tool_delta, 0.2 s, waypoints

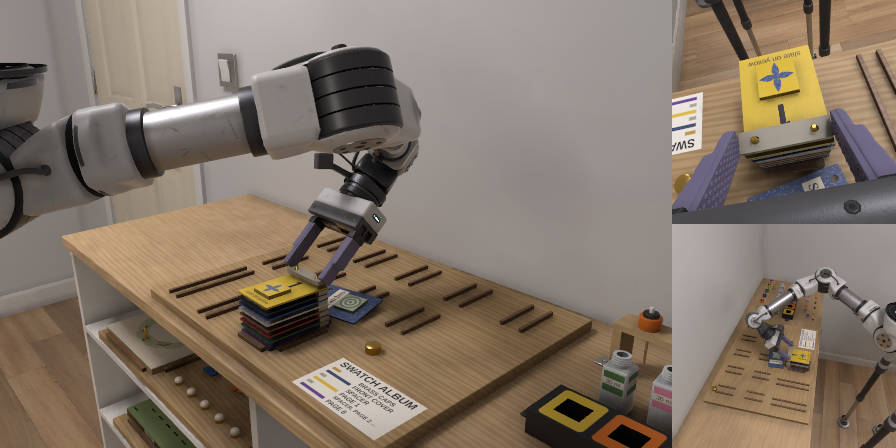R -46 346 830, -58 66 -47, -63 -1 77, 74. Base. Camera 448, -1 32 95, 100 2 0

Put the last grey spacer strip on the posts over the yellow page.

R497500503500500500510 B500500500
